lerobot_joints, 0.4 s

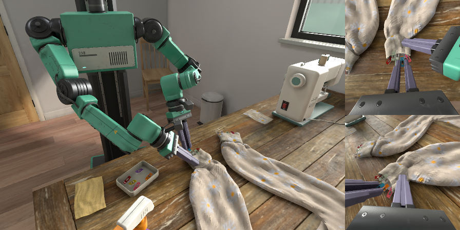R joints 41 -15 -40 35 -121 44 -47, 493 240 20, 19 72 -66, 89 -42 -19, 0. L joints 1 45 -11 120 -152 87 45, 426 236 41, 40 14 -91, 31 -95 0, 9. Torso joints 649. Camera 964 2 505, -82 27 -50, 31 95 0
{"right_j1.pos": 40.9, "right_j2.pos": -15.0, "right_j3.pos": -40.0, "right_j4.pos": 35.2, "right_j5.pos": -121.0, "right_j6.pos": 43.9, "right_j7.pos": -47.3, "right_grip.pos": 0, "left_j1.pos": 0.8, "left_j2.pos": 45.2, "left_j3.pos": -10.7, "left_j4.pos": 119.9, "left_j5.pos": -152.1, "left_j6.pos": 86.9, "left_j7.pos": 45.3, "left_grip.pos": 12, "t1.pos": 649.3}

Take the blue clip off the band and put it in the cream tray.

{"right_j1.pos": 41.1, "right_j2.pos": -15.3, "right_j3.pos": -39.9, "right_j4.pos": 34.2, "right_j5.pos": -121.0, "right_j6.pos": 43.7, "right_j7.pos": -47.6, "right_grip.pos": 0, "left_j1.pos": 0.9, "left_j2.pos": 45.3, "left_j3.pos": -8.6, "left_j4.pos": 122.4, "left_j5.pos": -150.7, "left_j6.pos": 90.2, "left_j7.pos": 44.8, "left_grip.pos": 7, "t1.pos": 649.3}
